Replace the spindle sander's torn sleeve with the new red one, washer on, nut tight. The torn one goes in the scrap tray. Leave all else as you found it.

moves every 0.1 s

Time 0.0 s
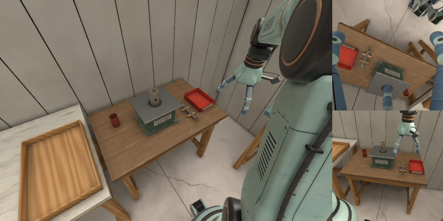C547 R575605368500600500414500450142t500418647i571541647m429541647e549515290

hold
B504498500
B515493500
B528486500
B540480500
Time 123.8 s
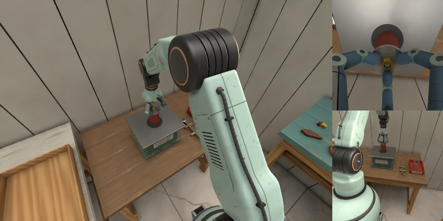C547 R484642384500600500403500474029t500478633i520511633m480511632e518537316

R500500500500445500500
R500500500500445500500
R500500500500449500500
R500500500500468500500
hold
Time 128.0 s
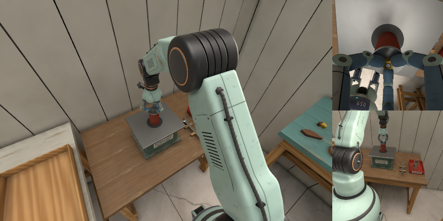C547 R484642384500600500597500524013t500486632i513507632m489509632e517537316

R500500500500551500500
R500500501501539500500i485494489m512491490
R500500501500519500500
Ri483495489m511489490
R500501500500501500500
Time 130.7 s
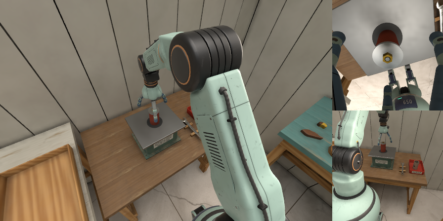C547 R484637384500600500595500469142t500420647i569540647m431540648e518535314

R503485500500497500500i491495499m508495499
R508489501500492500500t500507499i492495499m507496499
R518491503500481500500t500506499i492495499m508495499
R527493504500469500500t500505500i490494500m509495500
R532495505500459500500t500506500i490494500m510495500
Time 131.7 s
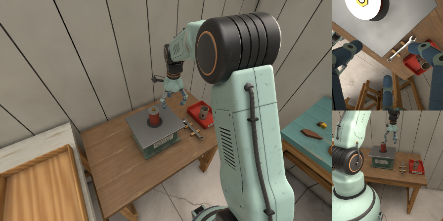C547 R510630388500600500562500579080t500447647i539522647m460523647e530530312

R532507505500449500500t500508500i490494500m511494500
R532509505500450500500t500511500i490494500m511494500
R532513505500450499500t500512500i495497500m505497500
R530516505500449499500t500512500i495498500m505497500
R527519504500449500500t500512500i498499500
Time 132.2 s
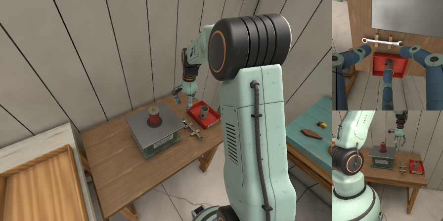C547 R527636391500600500471500596052t500462647i527516647m472516647e536531316

R525522504500449500500t500503499i493496498m507496498
R522525504500450499500t500504500i499499500m502499500
R520527503500450499500t500505499i494496498m507496498
R517529502500449500500t500511497i489493495m512493495
R514530502500450500500t500501501i502501501m498501501
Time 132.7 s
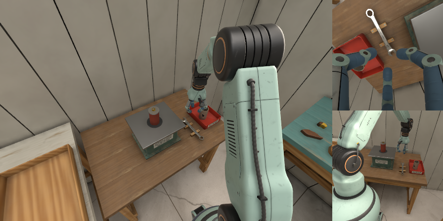C547 R539650393500600500405500530033t500473645i520511645m480512645e540537323

R510532502500451500500t500498501
R508533502501452500500
R506533501501459500500m496502501
R503533500500469500500
R501534500500481500500
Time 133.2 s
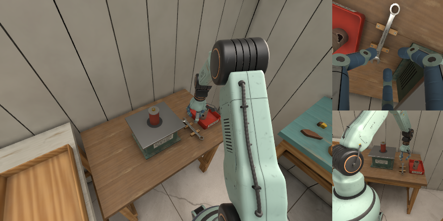C547 R543669394500600500412500452042t500471646i525514647m475514647e542547331

R501533500501491500500
R501527500501496500500
R500521500
R500512500
hold
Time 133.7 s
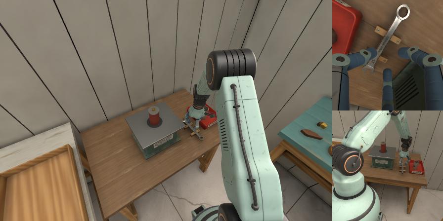C547 R543682394500600500417500444042t500471646i525514647m475514647e542554336

hold
hold
Rt500497500i494497500m506497500
Ri495498501m505498501
Ri495498501m505497501
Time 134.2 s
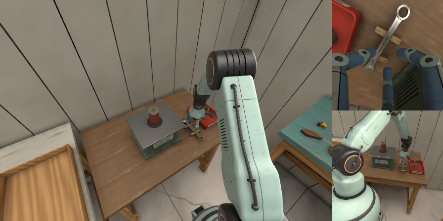C547 R543682394500600500417500445038t500468646i521512647m479513647e542554336

Ri495497500m505497500
Ri494496499m506496499
Ri493496499m507496499
hold
hold
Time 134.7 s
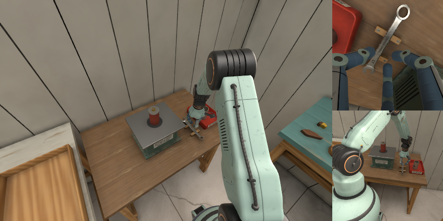C547 R543682394500600500417500445026t500468646i513508647m486508647e542554336

Ri499499500
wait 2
R496509504500501499500
R493519509
R493530509499501500500
R494536507
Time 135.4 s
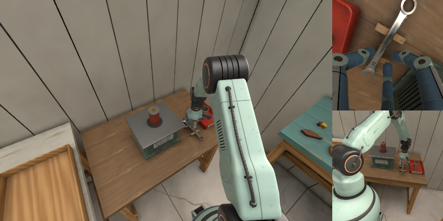C547 R541690397500600500416500446026t500468646i513508647m487508647e540561340

R497532504
R499521501
R500509500
R500503499
hold
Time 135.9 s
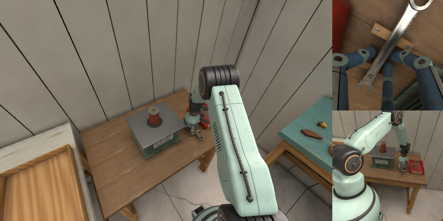C547 R540700398500600499416500446026t500468646i513508647m487508647e540569344

hold
Rt500505500i495497500m505497500
hold
Ri495497500
Rt500505500i495497499m505497499
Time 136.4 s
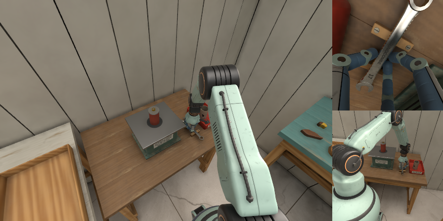C547 R540700398500600500416500446016t500472647i509505647m491505647e540569344

Rt500505500i495497499m505497499
Rt500499500i497498500m505497500
Rt500504498i494496496m505496496
Rt500510496i488493492m511493492
Rt500515494i483491488m516491488
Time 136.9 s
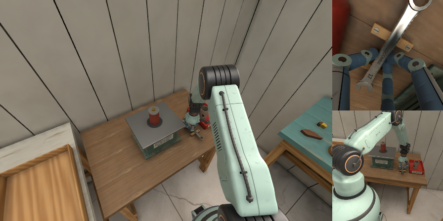C547 R540700398500600500416500446010t500474646i506503646m494503646e540569344

Rm515492489
Rm515491490
hold
hold
R500496501
R500492500
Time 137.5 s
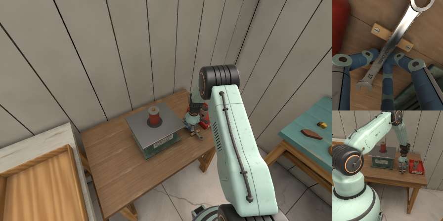C547 R540699398500600500416500446010t500475646i505503646m494503646e540569343

R500486500
R500479500
R500466500
R500456500
R500449500
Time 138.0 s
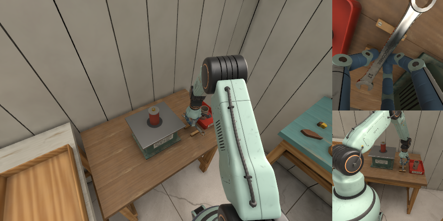C547 R540684398500600500416500446010t500475646i505503646m494503646e540558338

R500447500
R499446500
R498447499500499500500
R493449494500496499500
R486452487500493499500
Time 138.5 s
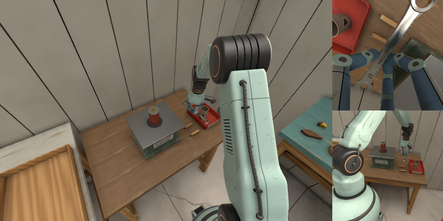C547 R539655397501600501417501444010t500475646i505503646m494503646e540541326

R478458479501491499500
R472465472501491499500
R467473468500491499500
R464479466500490499500
R463486465501490499500
